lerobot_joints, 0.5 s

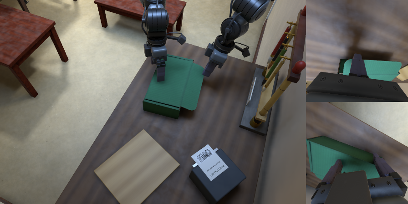R joints -18 0 -11 103 28 -76 81, 343 -211 73, 15 -2 -99, -98 14 -15, 94. L joints 68 4 -124 70 -35 -4 30, 421 -34 66, 0 -27 -96, 80 -58 17, 0. Torso joints 649. Base. Camera 895 -438 760, -51 19 -84, 35 94 0
{"right_j1.pos": -18.2, "right_j2.pos": -0.1, "right_j3.pos": -11.4, "right_j4.pos": 103.3, "right_j5.pos": 27.7, "right_j6.pos": -75.8, "right_j7.pos": 81.3, "right_grip.pos": 100, "left_j1.pos": 68.0, "left_j2.pos": 4.3, "left_j3.pos": -124.5, "left_j4.pos": 70.3, "left_j5.pos": -34.5, "left_j6.pos": -3.9, "left_j7.pos": 30.4, "left_grip.pos": 0, "t1.pos": 649.2, "forward.pos": 0.0, "left.pos": 0.0, "turn_left.pos": 0.0}

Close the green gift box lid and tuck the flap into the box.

{"right_j1.pos": -17.6, "right_j2.pos": -0.2, "right_j3.pos": -11.3, "right_j4.pos": 102.8, "right_j5.pos": 27.7, "right_j6.pos": -76.7, "right_j7.pos": 81.3, "right_grip.pos": 100, "left_j1.pos": 62.6, "left_j2.pos": 2.8, "left_j3.pos": -123.1, "left_j4.pos": 63.2, "left_j5.pos": -33.7, "left_j6.pos": -4.1, "left_j7.pos": 25.9, "left_grip.pos": 0, "t1.pos": 647.6, "forward.pos": 0.1, "left.pos": -0.1, "turn_left.pos": 0.0}
